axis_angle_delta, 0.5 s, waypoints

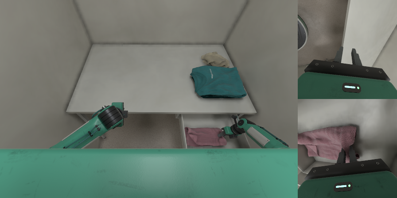R 402 -528 700, -1 30 -95, 0 -95 -30, 12. L 438 144 1011, 53 1 -85, 85 0 53, 28. Base. Head 0 57. Camera 123 -2 1637, 54 0 -84, 0 -100 0

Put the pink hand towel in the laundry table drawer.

right position: 0.0 -2.7 -1.6; rotation: -1.00 0.03 0.01 5.4; gripper: 0.6
left position: 0.0 0.0 0.0
base: 0.0 0.0 0.0
head: -0.1 0.0
